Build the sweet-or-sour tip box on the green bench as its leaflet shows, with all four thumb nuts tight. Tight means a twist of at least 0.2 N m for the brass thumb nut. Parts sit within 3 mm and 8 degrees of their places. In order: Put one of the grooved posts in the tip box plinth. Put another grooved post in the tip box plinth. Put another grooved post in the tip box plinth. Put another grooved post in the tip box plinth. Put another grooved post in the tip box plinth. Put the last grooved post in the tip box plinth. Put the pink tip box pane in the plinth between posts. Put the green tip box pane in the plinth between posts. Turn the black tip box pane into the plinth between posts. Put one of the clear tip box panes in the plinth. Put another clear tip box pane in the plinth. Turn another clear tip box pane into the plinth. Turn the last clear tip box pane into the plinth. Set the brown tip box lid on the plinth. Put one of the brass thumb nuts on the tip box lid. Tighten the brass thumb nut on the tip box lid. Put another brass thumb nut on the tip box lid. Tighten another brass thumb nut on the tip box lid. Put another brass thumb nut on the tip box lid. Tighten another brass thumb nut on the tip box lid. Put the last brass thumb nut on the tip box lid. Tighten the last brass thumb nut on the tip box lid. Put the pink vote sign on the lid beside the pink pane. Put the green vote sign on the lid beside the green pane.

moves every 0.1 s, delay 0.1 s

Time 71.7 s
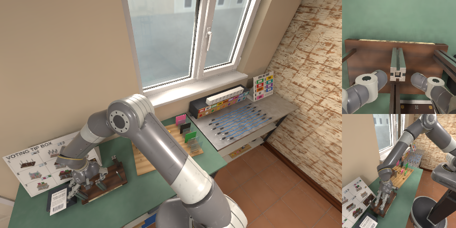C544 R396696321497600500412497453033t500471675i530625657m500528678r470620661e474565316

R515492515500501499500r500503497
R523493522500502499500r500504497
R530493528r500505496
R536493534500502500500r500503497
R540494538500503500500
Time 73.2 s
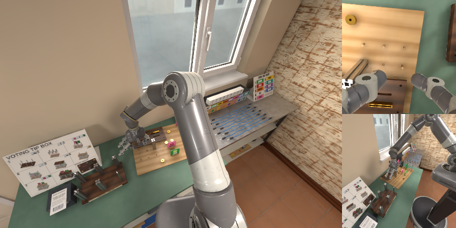C544 R453693378500600499407499464035t500470676i530624657m500528678r470622659e514558336

R532505534501502499500
R525505527
R518505521
R513507513
R506510506
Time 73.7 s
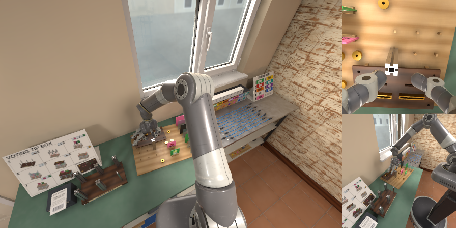C544 R467695393500600500406500466035t500470676i530624657m500528678r470622659e520561340

R501509501
hold
hold
hold
R500500500
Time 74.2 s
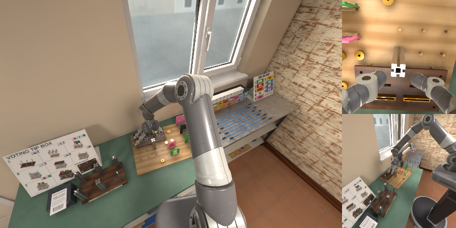C544 R468698394500600500406500466035t500470676i530624657m500528678r470622659e520563342

R500501500
R500507500
R500513500
R500517500
R500517500
